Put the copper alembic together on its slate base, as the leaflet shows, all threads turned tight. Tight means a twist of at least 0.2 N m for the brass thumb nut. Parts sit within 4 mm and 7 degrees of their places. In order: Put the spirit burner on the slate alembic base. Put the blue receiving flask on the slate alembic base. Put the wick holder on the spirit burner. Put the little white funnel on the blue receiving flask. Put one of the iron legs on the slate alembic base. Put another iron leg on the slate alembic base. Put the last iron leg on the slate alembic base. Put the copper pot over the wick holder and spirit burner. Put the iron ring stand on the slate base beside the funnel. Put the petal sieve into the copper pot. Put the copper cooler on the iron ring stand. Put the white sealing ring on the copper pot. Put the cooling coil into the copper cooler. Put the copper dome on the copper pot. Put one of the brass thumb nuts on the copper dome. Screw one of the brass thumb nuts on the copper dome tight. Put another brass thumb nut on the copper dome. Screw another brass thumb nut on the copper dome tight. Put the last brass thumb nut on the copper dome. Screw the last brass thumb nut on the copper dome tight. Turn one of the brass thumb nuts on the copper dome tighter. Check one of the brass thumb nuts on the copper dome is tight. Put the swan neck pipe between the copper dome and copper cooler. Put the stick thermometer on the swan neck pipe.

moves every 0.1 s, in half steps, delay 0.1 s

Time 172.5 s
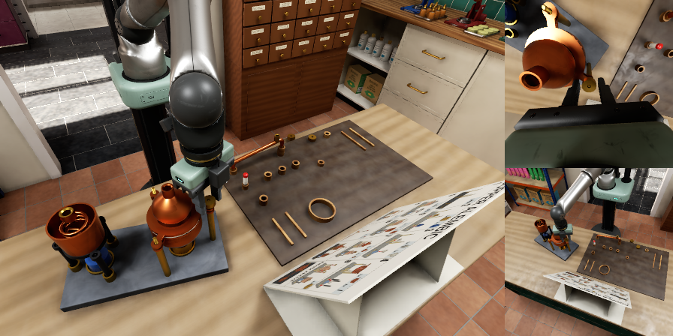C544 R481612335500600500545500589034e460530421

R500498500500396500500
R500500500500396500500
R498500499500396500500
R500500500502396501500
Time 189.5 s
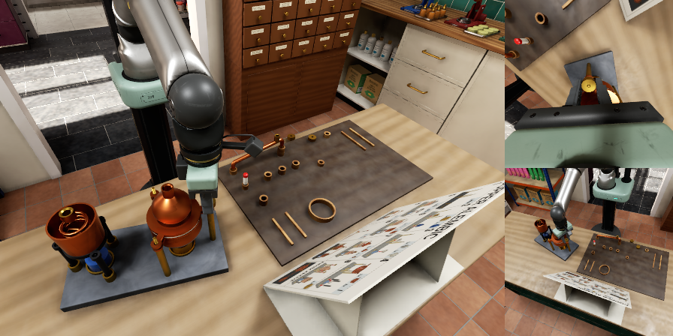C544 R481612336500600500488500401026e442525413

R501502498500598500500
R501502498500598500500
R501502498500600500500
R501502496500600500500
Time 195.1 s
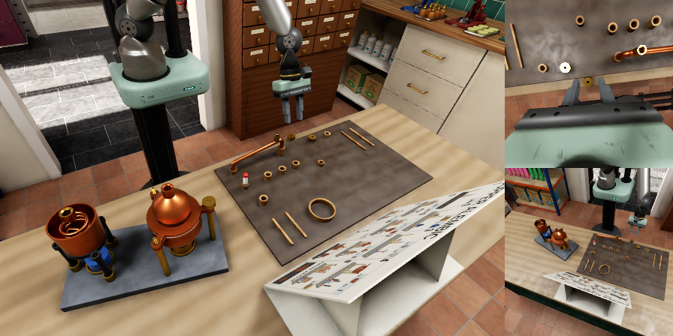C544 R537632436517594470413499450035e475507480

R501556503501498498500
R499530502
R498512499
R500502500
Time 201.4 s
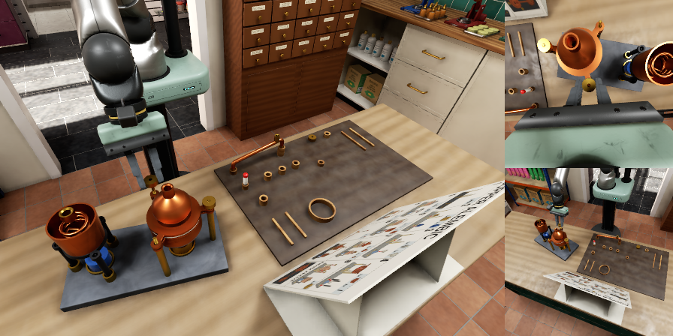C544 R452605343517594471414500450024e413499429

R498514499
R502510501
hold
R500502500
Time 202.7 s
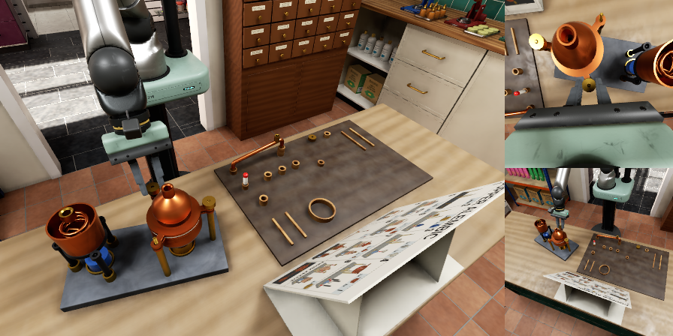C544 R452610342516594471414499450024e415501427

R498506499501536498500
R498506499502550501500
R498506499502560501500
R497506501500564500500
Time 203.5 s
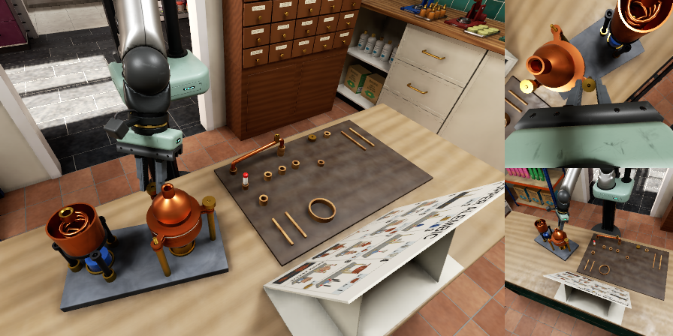C544 R451610342489594469405500532024e439503433

R497506501500566500500
R497506501500566500500
R499506502500564500500
R499506502500564500500
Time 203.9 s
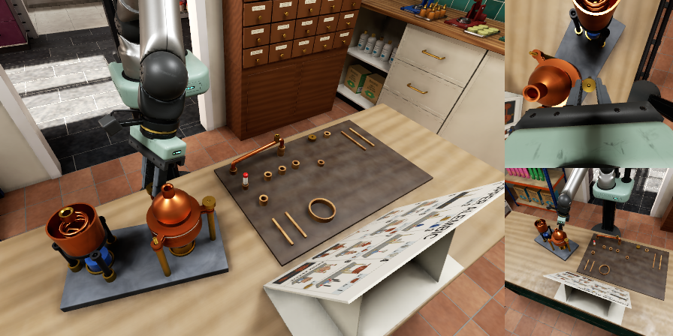C544 R451610343475594478433500574024e450509432

R499506502500566500500
R499506502500566500500
R499506502500564500500
R499506502500564500500
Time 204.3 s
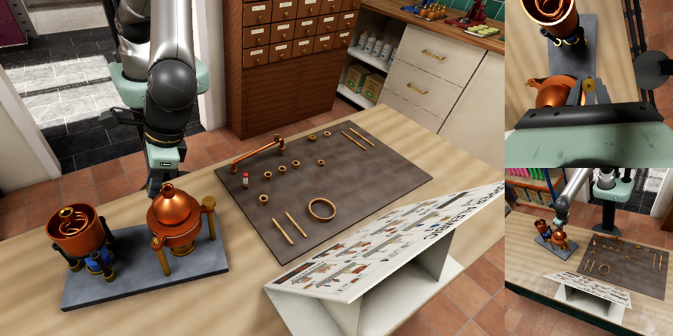C544 R451610343468594493476499597024e456517428

R499506502500566500500
R499506502500566500500
R501506503500562500500
R499506502500552500500
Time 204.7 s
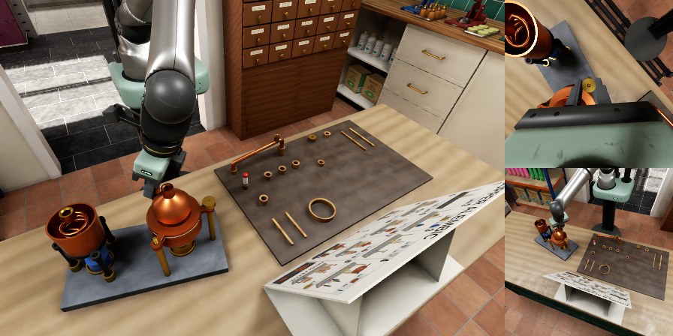C544 R451610343468594509525499597024e457525423

R500506500500542500500
R500506500500524500500
hold
hold
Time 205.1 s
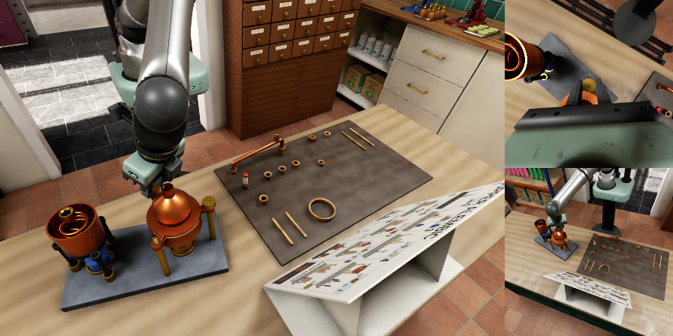C544 R451610344470594515544499590024e457528420

R500506500500500500510
hold
hold
hold
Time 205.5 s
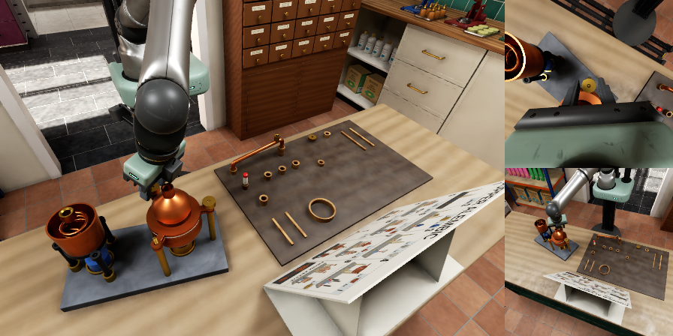C544 R451611344470594515544499590034e457528420

R500498500499494497500
R501500498496460488500
R503500499494424476500
R503500499497410471500
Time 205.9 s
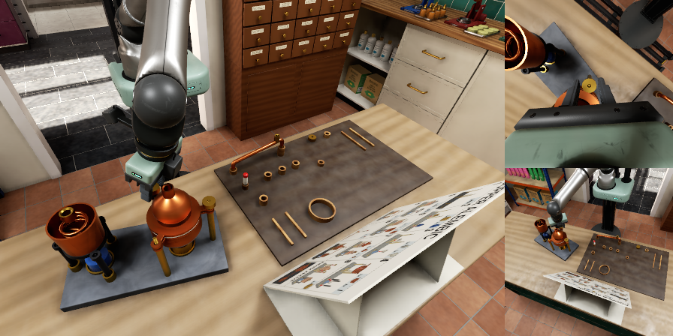C544 R451611343477597504514499599034e454520424

R501500498501408470500
R503500499507408472500
R502498501510408476500
R500500500508406484500
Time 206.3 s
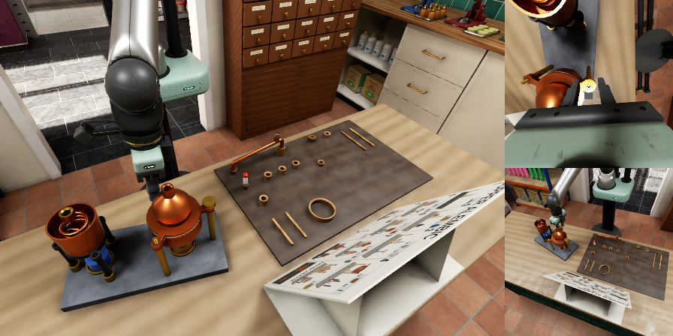C544 R451611343497600499446499584034e440511423

R500500500504406495500
R502500501501406498500
R500500500500406500500
R498500499500408500500
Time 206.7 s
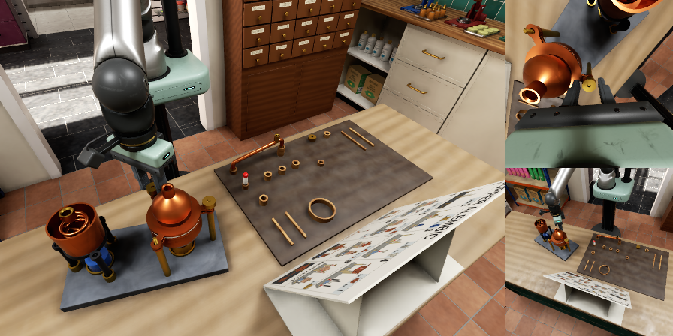C544 R451611343500600500403500526034e433510421

R500500500500408500500
R500500500500406500500
R500500500500406500500
R500500500500408500500
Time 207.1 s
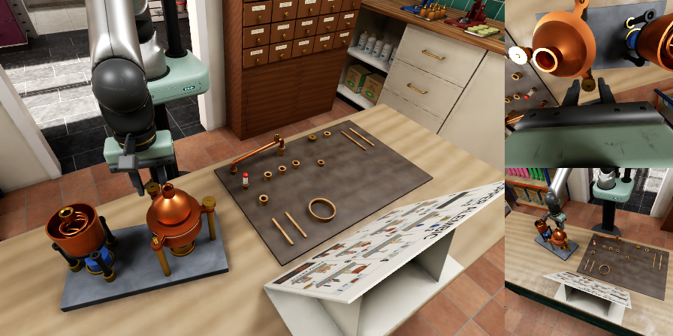C544 R451611343500600500411500455034e427510420

R500500500500408500500
R500502500500408500500
R500500500500406500500
R500500500500406500500
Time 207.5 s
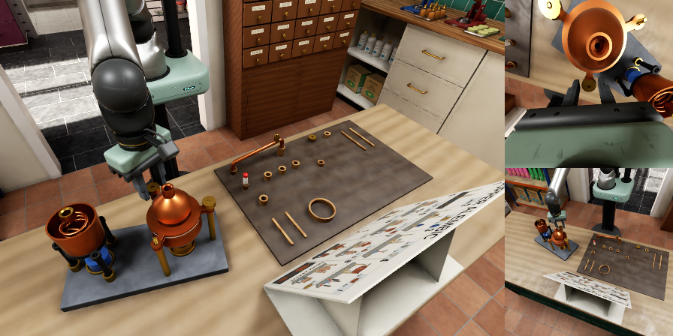C544 R451611343500600500463500407034e421510418

R500500500500408500500
R500500500500408500500
R500500500500406500500e468508489
R500500500500406500500
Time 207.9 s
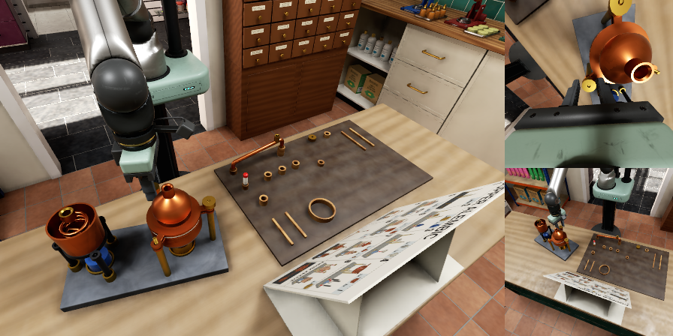C544 R452611343500600500534500406034e415512416

R498500499500408500500
R500500500500408500500
R500500500500414500500
R500500500500448500500
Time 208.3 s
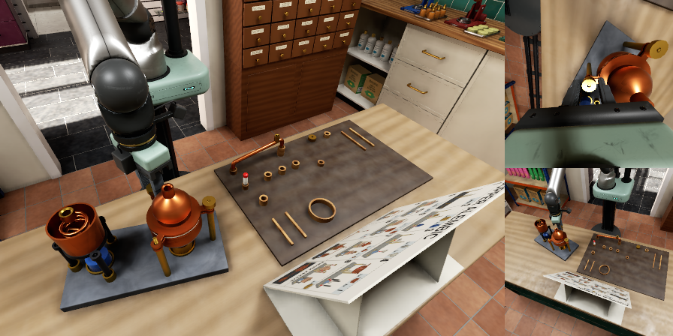C544 R451611343500600500587500450034e410514413

R500502500500484500500
hold
R500500500
R500500500500500500466
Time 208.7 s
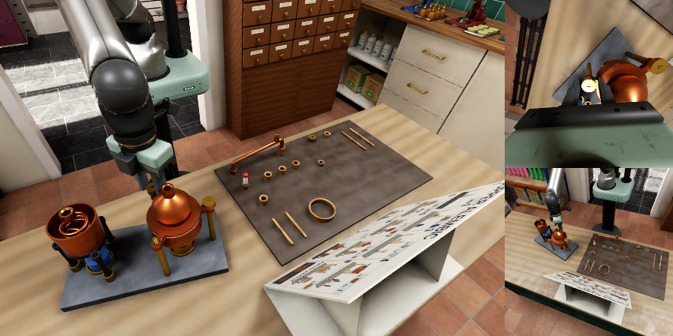C544 R451611343500600500590500456034e409514413

hold
hold
hold
R500500500500508500500
R500500500500546500500
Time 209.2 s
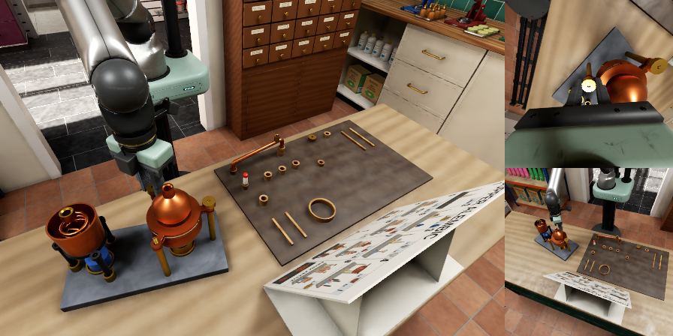C544 R451611343500600500590500456024e409514413

R500500500500586500500
R500500500500602500500
R500500500500604500500
R500500500500604500500
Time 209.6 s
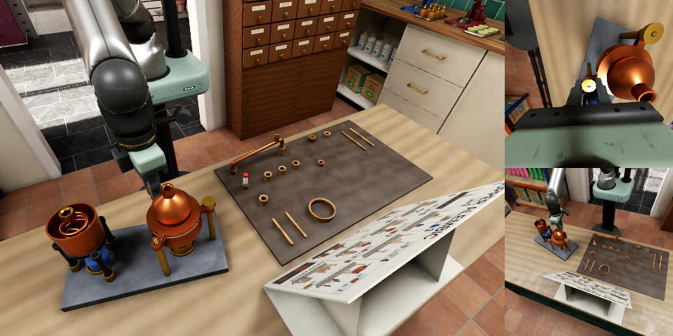C544 R451611343500600500545500411024e415512415

R500500500500604500500
R500500500500606500500
R500500500500606500500
R500500500500604500500
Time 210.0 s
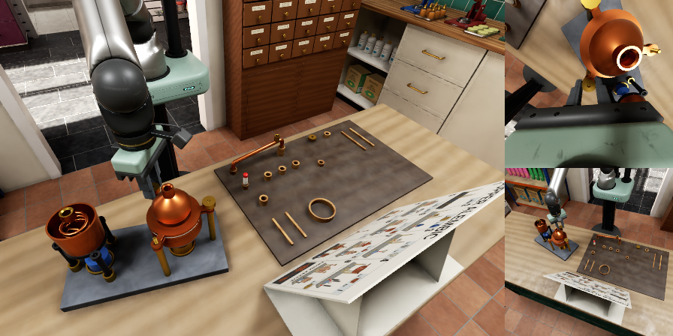C544 R451611343500600500466500406024e422510418

R500500500500604500500
R500500500500604500500
R500500500500604500500
R500500500500606500500
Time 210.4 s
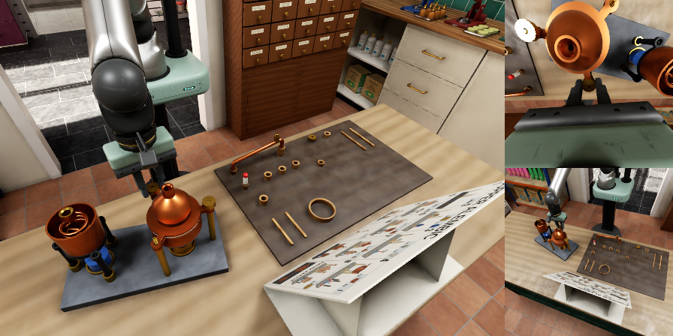C544 R451611343500600500408500460024e428510420

R500502500500606500500
R500502500500604500500
R500502500500604500500
R498502499500604500500
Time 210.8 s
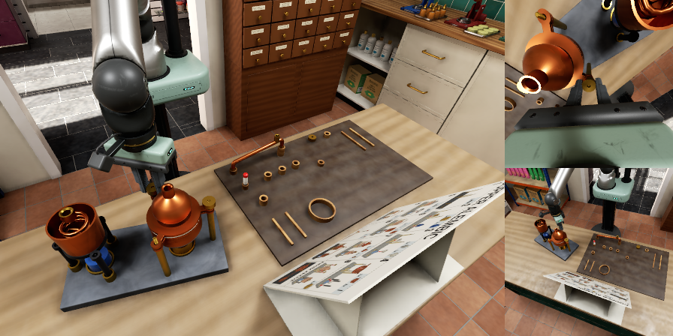C544 R452611343500600500408500540024e435510422

R498502499500604500500
R498502499500606500500
R500502500500606500500
R500502500500604500500
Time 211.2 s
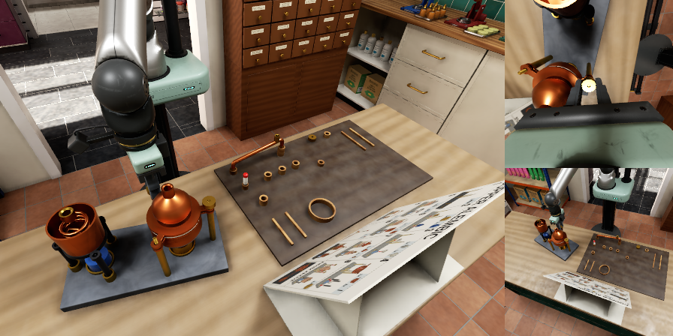C544 R452611343500600500466500594024e442512424

R498502499500604500500
R498502499500606500500
R498502499500606500500
R499502502500604500500
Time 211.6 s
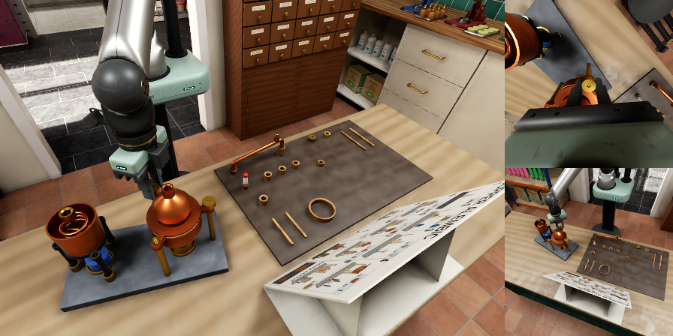C544 R452611343500600500545500589024e448514425

R499502502500598500500
R499502502500560500500
hold
R499502502502502501500
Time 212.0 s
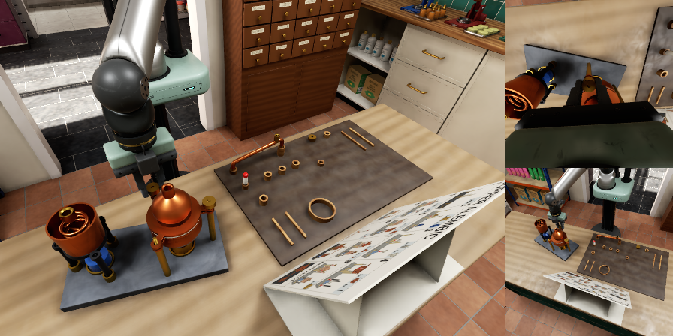C544 R452611343500600500586500551024e452516426

hold
hold
R499502502500500500510
hold
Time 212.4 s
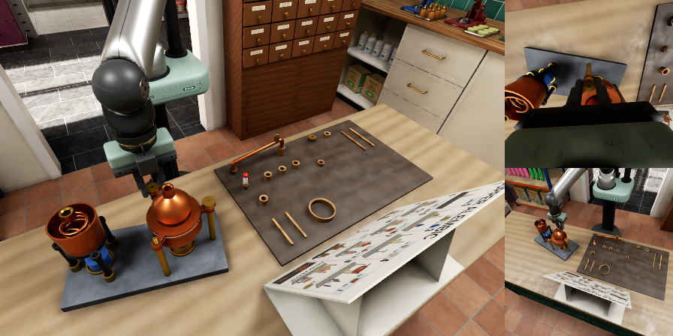C544 R451611343500600500587500550034e452516426

R500500500
hold
R498500499500492500500
R500500500500454500500
R500500500500414500500
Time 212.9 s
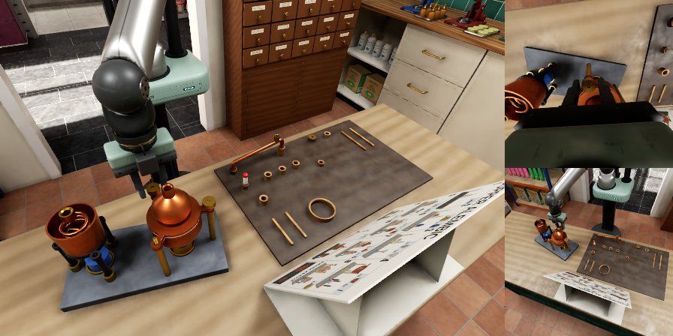C544 R451611343500600500582500557034e451515426

R500500500500396500500
R500500500500394500500
R500500500500394500500
R501498498500394500500
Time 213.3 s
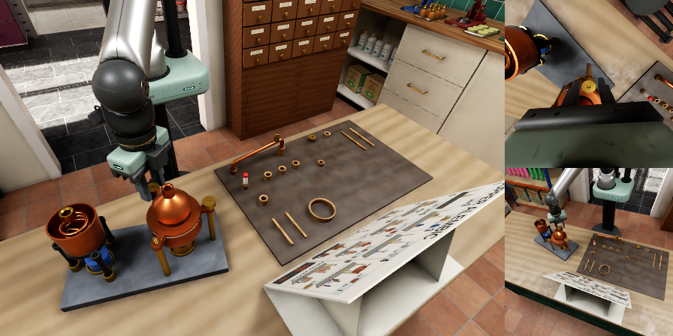C544 R451612343500600500518500598034e444513424

R501498498500394500500
R500500500500396500500
R499500502500396500500
R500500500500394500500
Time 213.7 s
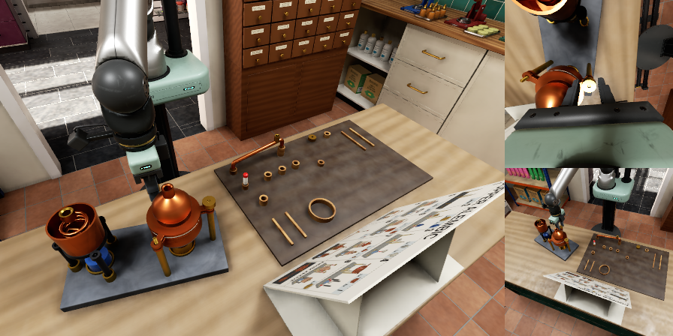C544 R451611343500600500440500580034e437511423

R500500500500394500500
R500500500502394501500
R500500500502394501500
R500502500500394500500
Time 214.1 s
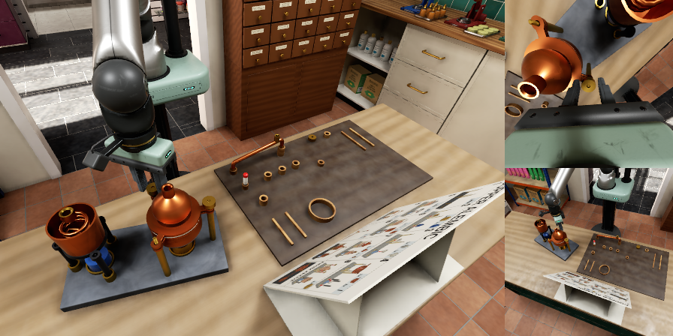C544 R451611343500600500401500510034e431510420

R500500500500396500500
R500500500500396500500
R500500500500394500500
R500500500500394500500
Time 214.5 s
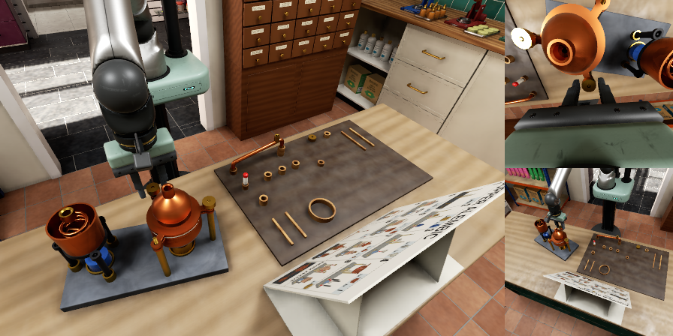C544 R451611343500600500425500434034e424510419

R500500500500394500500
R500500500500394500500
R500500500500394500500
R500500500500396500500
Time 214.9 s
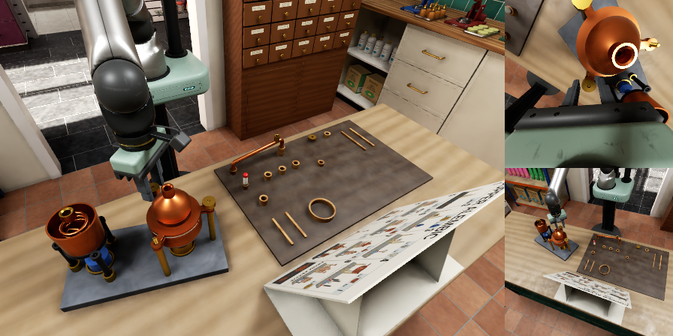C544 R451611343500600500497500400034e418511416

R500500500500394500500
R500500500500394500500
R500500500500394500500e465514486
R500500500500396500500
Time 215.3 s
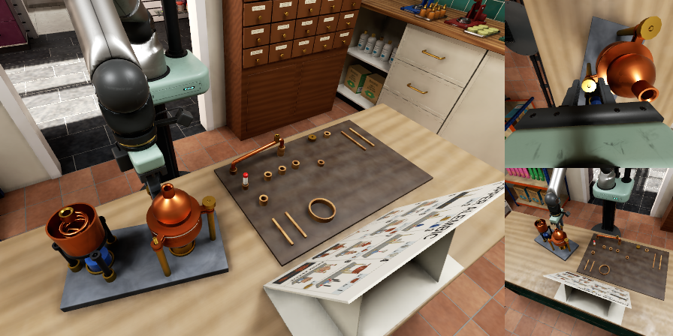C544 R452611343500600500571500430034e411513414

R498500499500396500500
R500500500500402500500
R500500500500440500500
R500500500500480500500
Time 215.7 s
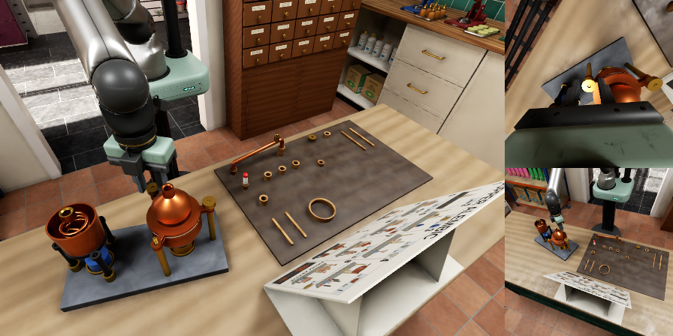C544 R451611343500600500600500497034e405516412

hold
hold
R500500500500500500466
hold
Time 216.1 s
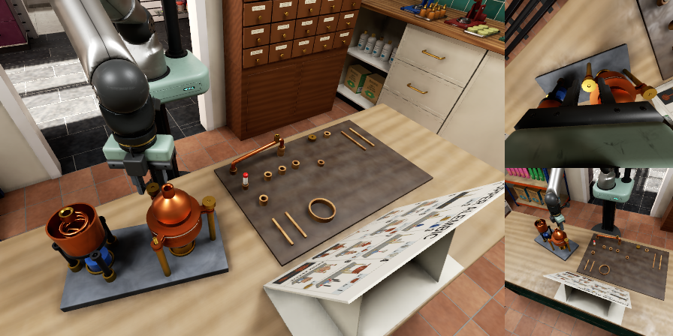C544 R451611343500600500600500501034e405516412

hold
hold
R500500500500508500500
R500500500500546500500
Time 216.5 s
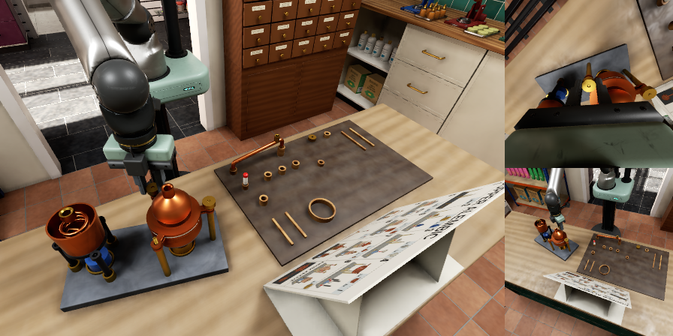C544 R451611343500600500600500501026e405516412

R500502500500586500500
R500502500500602500500
R500502500500606500500
R500502500500606500500
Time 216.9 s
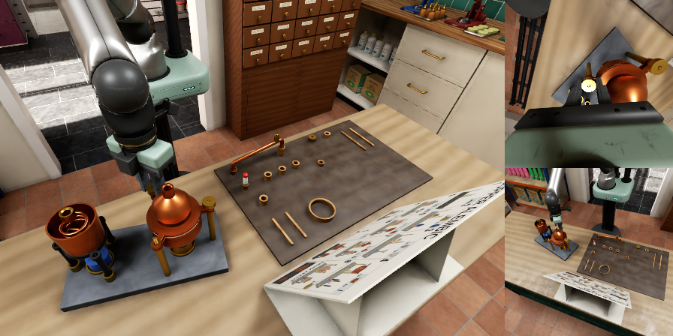C544 R451611343500600500580500440026e412513414

R500502500500606500500
R500502500500606500500
R500502500500606500500
R500502500500606500500
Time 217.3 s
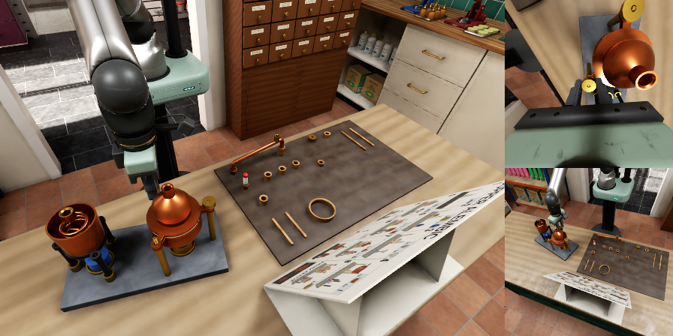C544 R451611343500600500510500400026e418511416

R500502500500606500500
R500502500500606500500
R500502500500606500500
R500502500500606500500
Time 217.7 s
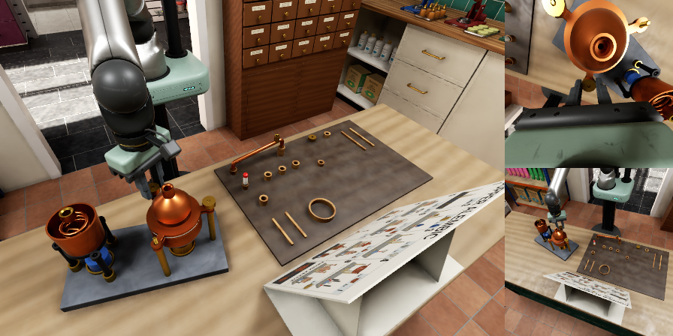C544 R451611343500600500433500425026e425510419

R500502500500604500500
R500502500500606500500
R500502500500606500500
R500502500502606501500
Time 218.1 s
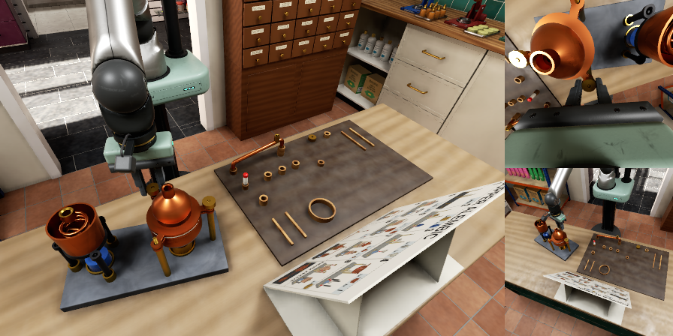C544 R451611343500600500400500498026e431510421

R500502500502606501500
R498502499500606500500
R498502499499604502500
R498502499499606502500
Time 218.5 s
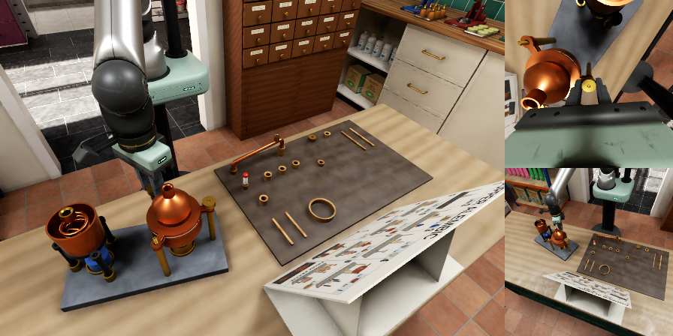C544 R452611343501600500424500564026e436511422

R498502499500606500500
R498502499500604500500
R498502499499606502500
R498502499499606502500
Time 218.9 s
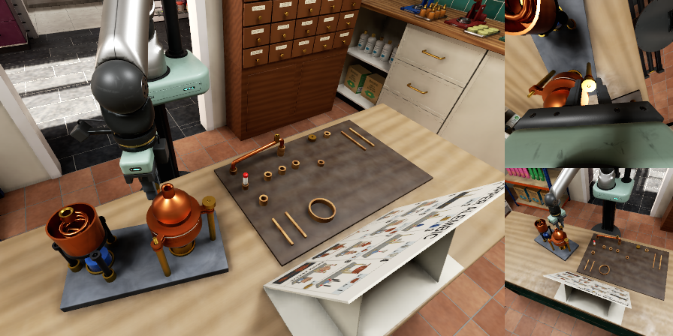C544 R452611343501600500505500600026e445513424

R498502499500606500500
R497502501500606500500
R499502502500598500500
R499502502502560501500
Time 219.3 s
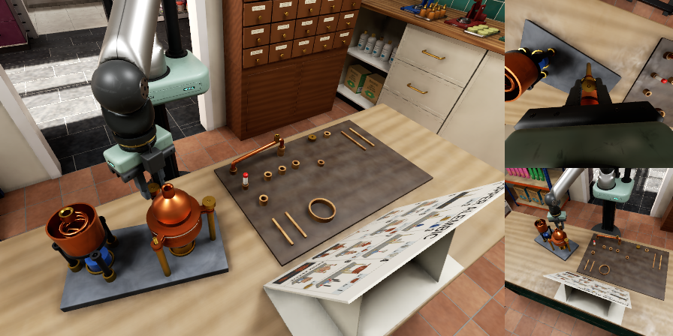C544 R452611343501600500576500565026e451516426

R499502502502520501500
hold
hold
R500502500500500500510
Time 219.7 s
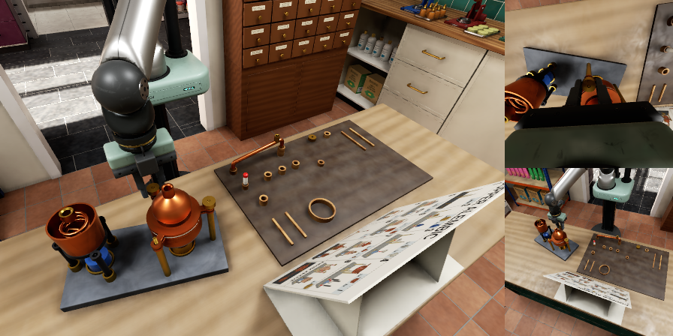C544 R452611343500600500586500550026e452516426

R500502500500500500508
hold
hold
R498500499500474500500
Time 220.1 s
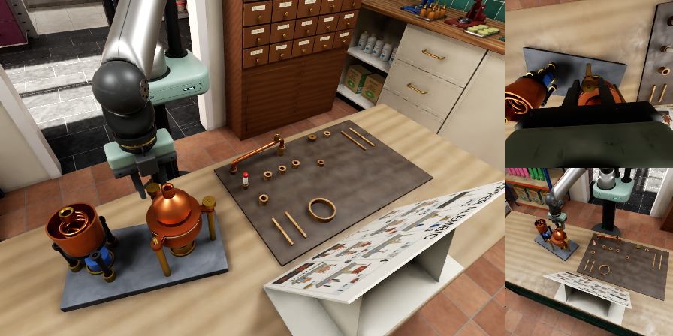C544 R452612343500600500587500550034e452516426

R500500500500430500500
R500500500500404500500
R500498500500396500500
R500498500500394500500
